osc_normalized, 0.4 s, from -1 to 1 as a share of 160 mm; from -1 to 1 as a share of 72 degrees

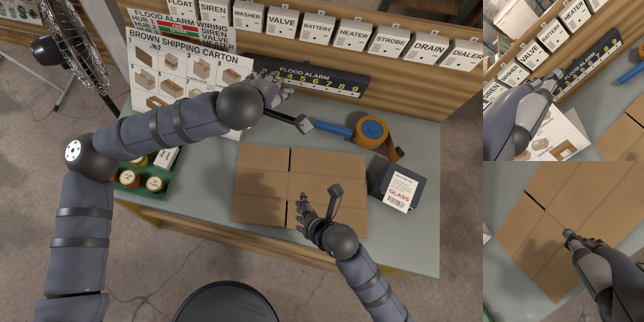R 472 -17 174, 0 90 -44, 47 -39 -79, 28, tips 56 104 74, 26 141 101, 4 153 102, -18 145 97, -40 123 86. L 602 83 395, 0 0 -100, -100 0 0, 28, tips 56 -104 74, 27 -141 100, 4 -154 102, -18 -145 97, -40 -121 88. Base. Camera 263 6 992, 35 13 -93, 34 -94 -1

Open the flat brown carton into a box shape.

[-0.035, 0.141, 0.037, 0.009, -0.003, 0.000, 0.41, 0.000, 0.000, 0.000, 0.000, 0.000, 0.000, 0.000, 0.000, 0.000, 0.000, 0.000, 0.000, 0.000, 0.000, 0.000, 0.000, 0.000, 0.000, 0.000, 0.000, 0.000, 0.40, 0.000, 0.000, 0.000, 0.000, 0.000, 0.000, 0.000, 0.000, 0.000, 0.000, 0.000, 0.000, 0.000, 0.000, 0.000, 0.000, 0.000, 0.000]
